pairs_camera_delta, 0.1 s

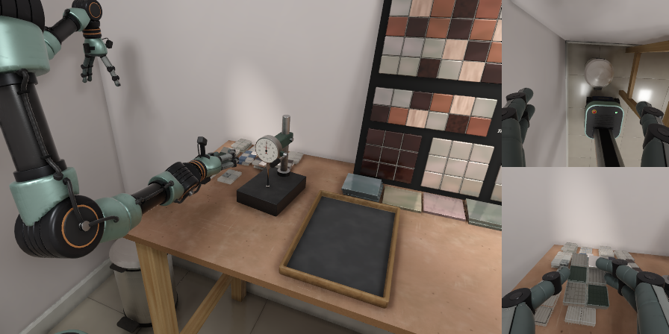R -82 -35 1026, 39 -29 88, 92 4 -39, 37, tips 0 -28 146, 12 21 145, -12 31 147. L -546 -318 1248, 0 88 47, 91 20 -37, 126, tips 0 75 145, 12 -74 147, -12 -74 147. Camera 544, 0 -88 -47

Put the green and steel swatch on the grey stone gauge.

R: position x=+6 y=+10 z=-30 rotation rx=+1.5 ry=+2.8 rz=+1.6 grip=-15 thumb thumb_x=+0 thumb_y=+8 thumb_z=-2 index index_x=+0 index_y=+0 index_z=+0 middle middle_x=+0 middle_y=-11 middle_z=-2 | L: position x=+0 y=+0 z=-1 rotation rx=+0.1 ry=+0.0 rz=+0.0
